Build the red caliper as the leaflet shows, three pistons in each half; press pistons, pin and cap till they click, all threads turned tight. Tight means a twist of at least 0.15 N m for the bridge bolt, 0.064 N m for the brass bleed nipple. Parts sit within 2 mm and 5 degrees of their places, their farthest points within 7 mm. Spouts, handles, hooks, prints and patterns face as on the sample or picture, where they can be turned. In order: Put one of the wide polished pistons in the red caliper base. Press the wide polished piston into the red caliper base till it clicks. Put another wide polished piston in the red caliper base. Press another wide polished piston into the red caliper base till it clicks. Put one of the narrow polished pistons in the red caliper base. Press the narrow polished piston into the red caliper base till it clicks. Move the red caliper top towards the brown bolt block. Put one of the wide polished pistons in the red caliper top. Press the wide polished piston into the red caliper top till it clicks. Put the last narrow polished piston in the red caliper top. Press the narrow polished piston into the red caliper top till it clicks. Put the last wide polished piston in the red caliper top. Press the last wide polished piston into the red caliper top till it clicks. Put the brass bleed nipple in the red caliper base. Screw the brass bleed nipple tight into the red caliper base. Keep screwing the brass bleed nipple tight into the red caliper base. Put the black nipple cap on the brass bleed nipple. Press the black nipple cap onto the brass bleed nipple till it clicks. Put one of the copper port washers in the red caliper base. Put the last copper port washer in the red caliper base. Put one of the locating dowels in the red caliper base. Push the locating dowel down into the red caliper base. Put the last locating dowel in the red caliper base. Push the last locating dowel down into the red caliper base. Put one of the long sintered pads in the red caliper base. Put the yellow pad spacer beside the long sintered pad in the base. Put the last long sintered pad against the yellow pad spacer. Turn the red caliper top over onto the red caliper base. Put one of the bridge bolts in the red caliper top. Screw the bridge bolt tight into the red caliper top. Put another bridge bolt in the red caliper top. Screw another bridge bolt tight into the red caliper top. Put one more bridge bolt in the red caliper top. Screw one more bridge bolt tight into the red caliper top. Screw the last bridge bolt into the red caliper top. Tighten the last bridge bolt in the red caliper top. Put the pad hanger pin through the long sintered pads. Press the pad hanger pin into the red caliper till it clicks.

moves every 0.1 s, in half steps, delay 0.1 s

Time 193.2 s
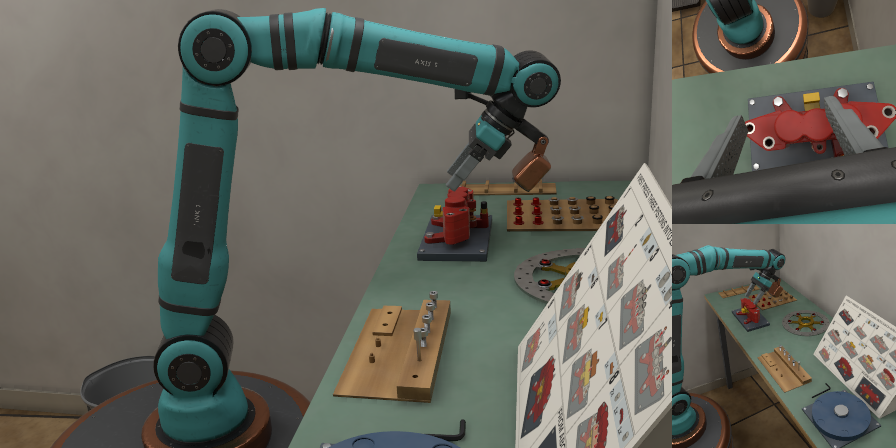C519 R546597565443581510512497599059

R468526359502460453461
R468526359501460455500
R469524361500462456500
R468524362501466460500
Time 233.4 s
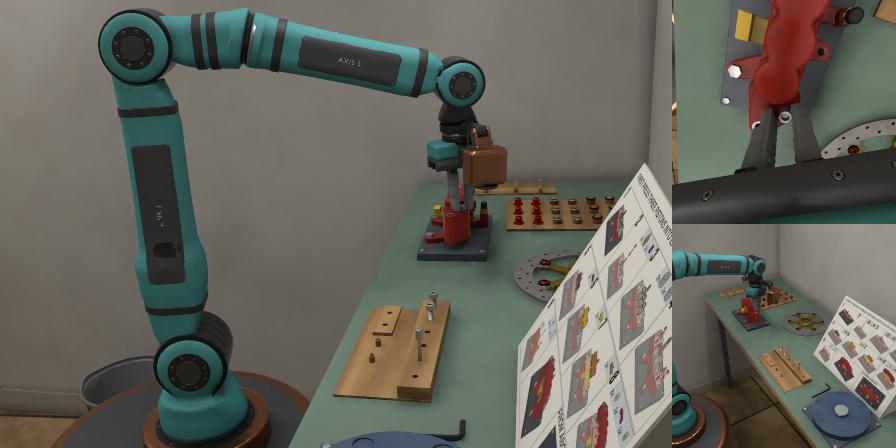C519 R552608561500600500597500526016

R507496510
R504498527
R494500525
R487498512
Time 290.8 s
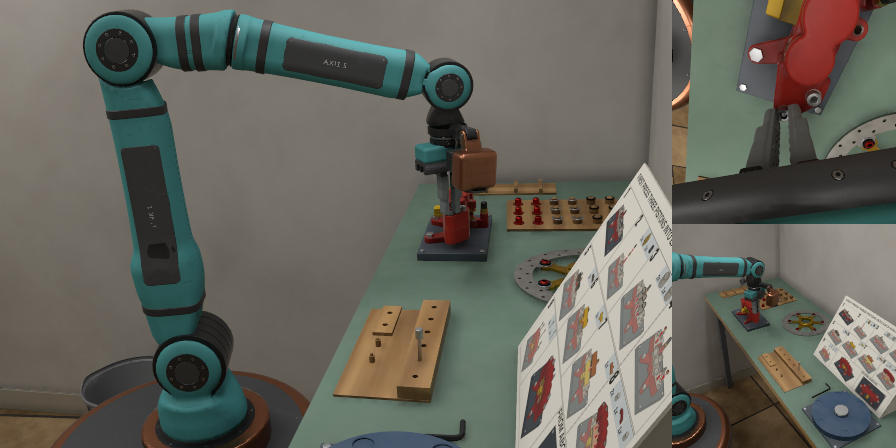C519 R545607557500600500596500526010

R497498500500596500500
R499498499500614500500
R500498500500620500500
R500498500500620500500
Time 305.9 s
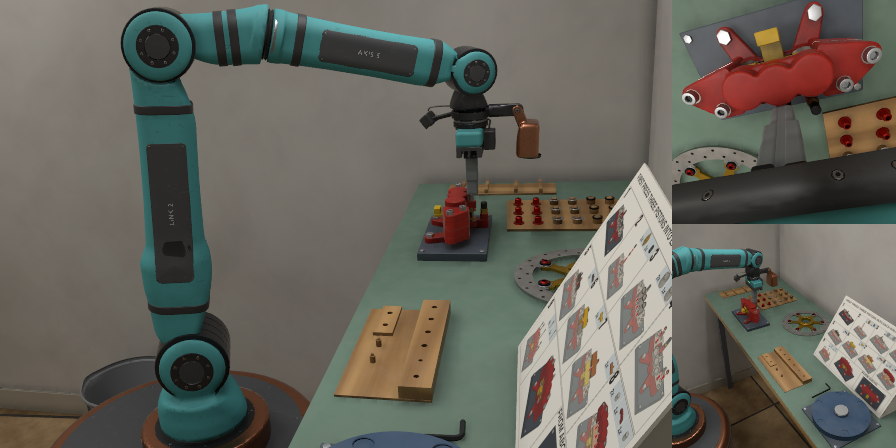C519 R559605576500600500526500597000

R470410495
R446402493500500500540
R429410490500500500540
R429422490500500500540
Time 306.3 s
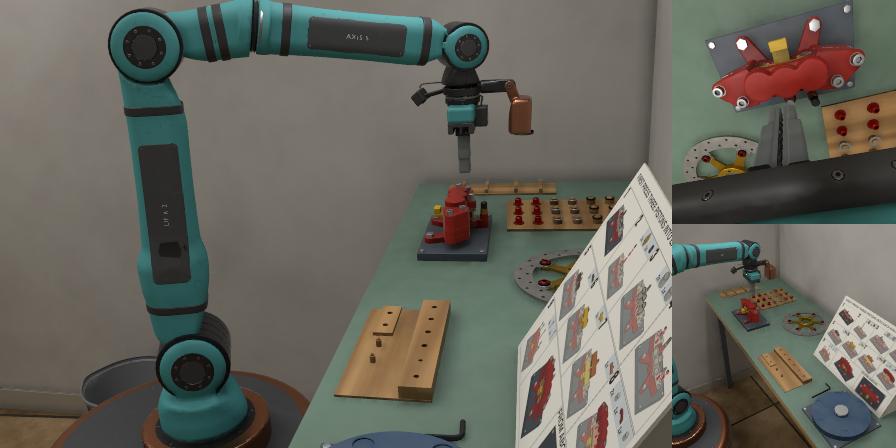C519 R552590575500600500526500597023

R442440492500500500537
R458458493
R477476497
hold
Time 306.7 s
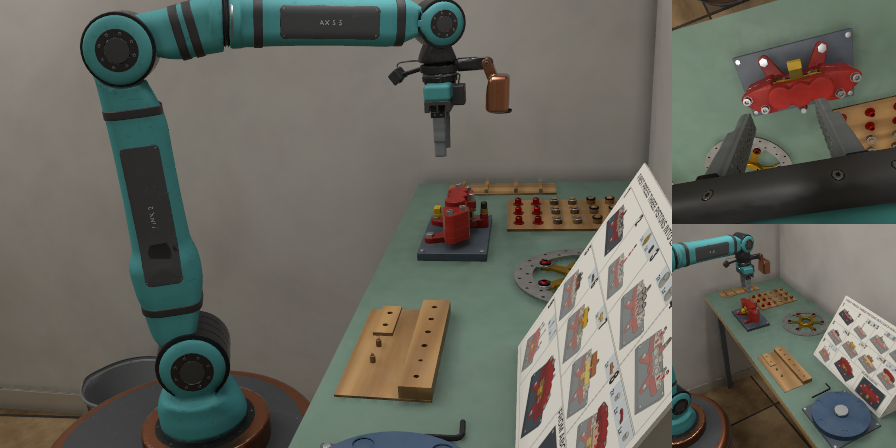C519 R544582574500600500526500597060

hold
hold
hold
hold
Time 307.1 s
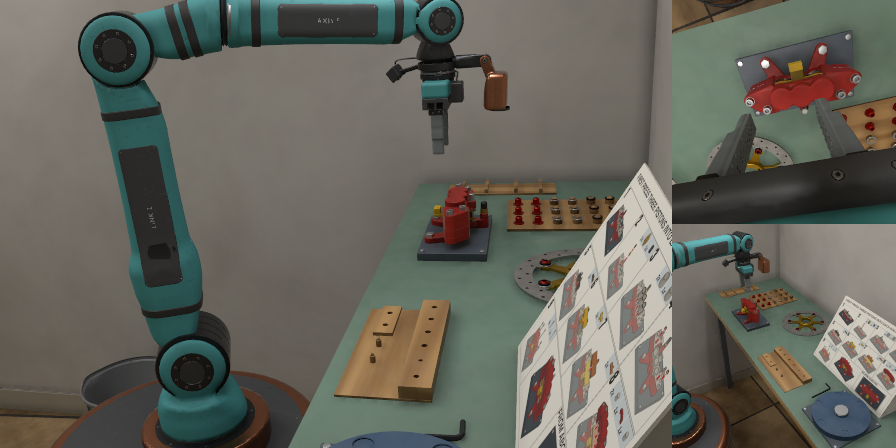C519 R544581574500600500526500597060

hold
hold
hold
hold
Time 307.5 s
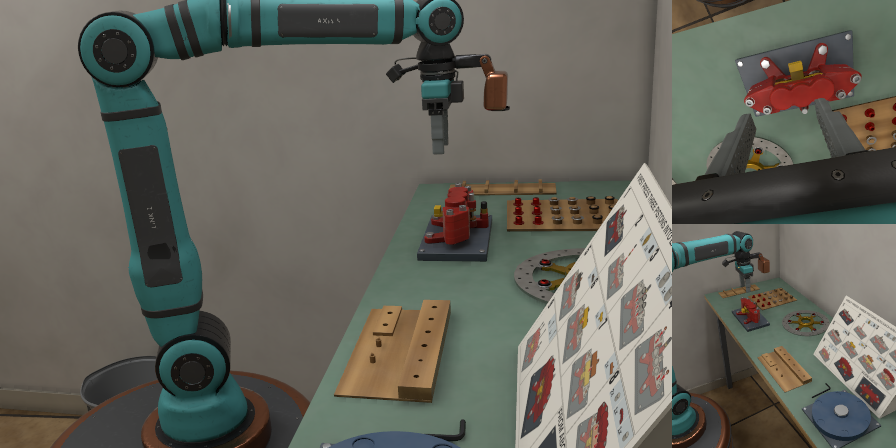C519 R544581574500600500526500597060

R497498500
done
